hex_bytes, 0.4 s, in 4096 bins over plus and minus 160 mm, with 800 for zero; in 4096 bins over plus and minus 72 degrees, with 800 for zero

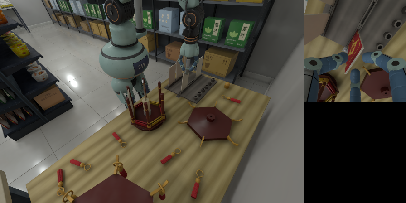R 160 409 660, 0 100 1, 73 1 -68, 28, tips 0 -22 146, 19 11 146, -19 11 146. Base. Camera 562, -5 69 72, 100 8 0

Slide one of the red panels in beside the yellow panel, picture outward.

7FC7E48F9800800800CD8800800800800800800800800800800800800
